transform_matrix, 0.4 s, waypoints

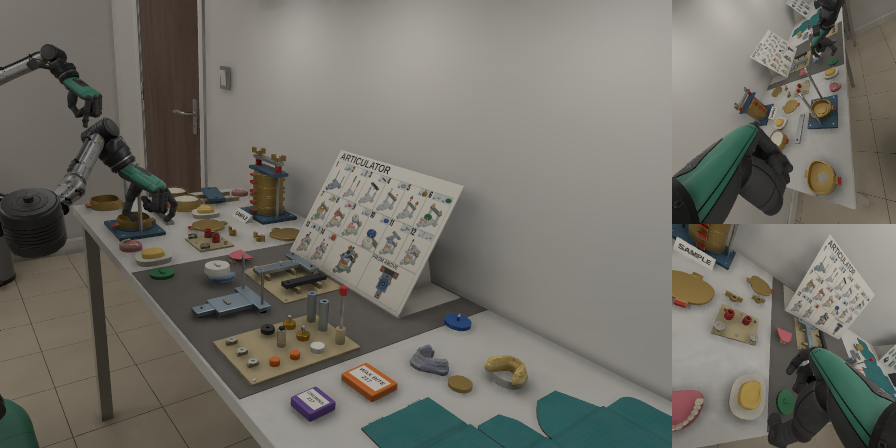R 503 -251 109, -7 -6 -100, 89 -45 -4, 40, tips 15 9 116, 15 85 116, 6 43 74, -10 40 66, -21 39 60. L 494 285 262, 1 -2 -100, -59 81 -2, 0, tips 21 -44 80, 17 -47 124, 6 -44 74, -10 -40 67, -22 -38 60. Base. Camera 118 -1457 513, 58 75 -31, 80 -60 6
right matrix: 0.447 0.892 -0.070 0.503 0.891 -0.451 -0.056 -0.251 -0.081 -0.037 -0.996 0.109; gripper: 0.040; thumb: 0.015 0.009 0.116; index: 0.015 0.085 0.116; middle: 0.006 0.043 0.074; ring: -0.010 0.040 0.066; little: -0.021 0.039 0.060
left matrix: -0.807 -0.591 0.007 0.494 -0.591 0.807 -0.017 0.285 0.004 -0.018 -1.000 0.262; gripper: 0.000; thumb: 0.021 -0.044 0.080; index: 0.017 -0.047 0.124; middle: 0.006 -0.044 0.074; ring: -0.010 -0.040 0.067; little: -0.022 -0.038 0.060
base: 0.000 0.000 0.000

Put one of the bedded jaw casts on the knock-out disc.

right matrix: 0.686 0.721 -0.093 0.506 0.720 -0.692 -0.050 -0.244 -0.101 -0.033 -0.994 0.077; index: 0.015 0.084 0.116
left matrix: -0.825 -0.565 -0.004 0.492 -0.565 0.825 -0.006 0.298 0.007 -0.003 -1.000 0.262; index: 0.017 -0.048 0.125; ring: -0.010 -0.040 0.066
